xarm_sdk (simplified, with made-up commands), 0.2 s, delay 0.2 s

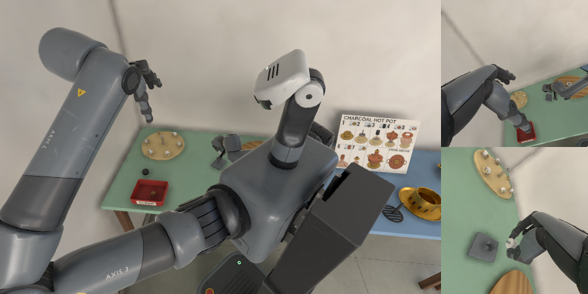R 497 -249 856, 9 -36 -93, 99 0 10, 9, tips 16 28 123, 25 63 125, 6 44 64, -13 42 57. L 361 150 1381, 0 -33 -94, -77 61 -21, 96, tips 17 13 122, 29 -106 123, 6 -107 125, -18 -107 121. Base. Camera -101 363 1678, 51 -52 -68, -68 -73 5
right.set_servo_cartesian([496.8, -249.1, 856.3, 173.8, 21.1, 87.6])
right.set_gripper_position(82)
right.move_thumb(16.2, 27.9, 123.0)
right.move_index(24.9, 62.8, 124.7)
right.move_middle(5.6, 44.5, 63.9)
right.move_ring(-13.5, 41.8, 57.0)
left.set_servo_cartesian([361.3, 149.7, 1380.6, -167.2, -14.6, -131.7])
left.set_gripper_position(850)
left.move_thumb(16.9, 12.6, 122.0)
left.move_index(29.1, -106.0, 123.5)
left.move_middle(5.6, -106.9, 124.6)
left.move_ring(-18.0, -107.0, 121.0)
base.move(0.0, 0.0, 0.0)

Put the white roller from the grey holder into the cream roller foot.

right.set_servo_cartesian([504.4, -330.4, 873.7, 173.8, 21.3, 101.9])
right.set_gripper_position(0)
right.move_thumb(17.5, 34.4, 121.6)
right.move_index(23.9, 54.9, 122.7)
right.move_middle(5.6, 45.3, 63.4)
right.move_ring(-13.4, 42.6, 56.4)
left.set_servo_cartesian([361.0, 149.2, 1380.7, -167.3, -14.6, -131.7])
left.move_thumb(16.8, 12.6, 122.0)
